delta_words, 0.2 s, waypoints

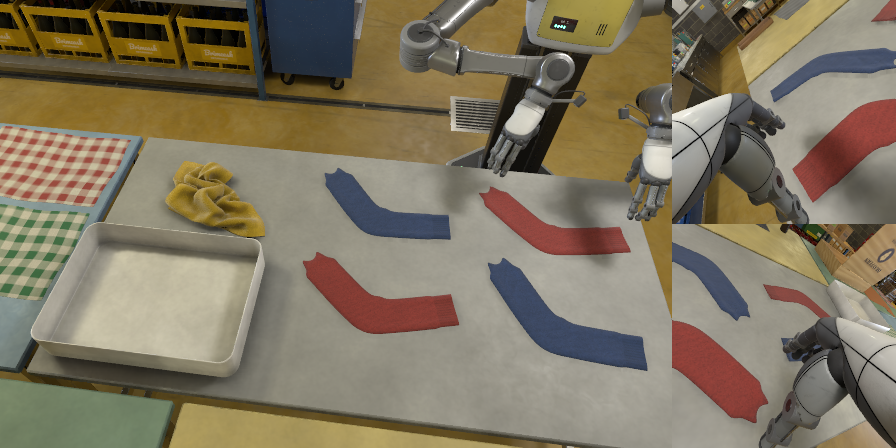R 465 918 943, 1 100 0, -69 0 -73, 104, tips 9 -10 133, 25 112 135, 6 113 135, -11 113 131. L 724 919 816, 0 100 0, 17 0 99, 104, tips 9 10 133, 25 -112 135, 6 -113 135, -11 -113 131. Base. Camera 1065, 1 79 62, 100 -1 0

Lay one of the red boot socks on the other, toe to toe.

R right 1 down 22 tipaway 0 close 8t501506501i500494501m500493500r500493500 L down 22 tipaway 0 close 8t501494501i500506501m500507500r500507500 B500500500
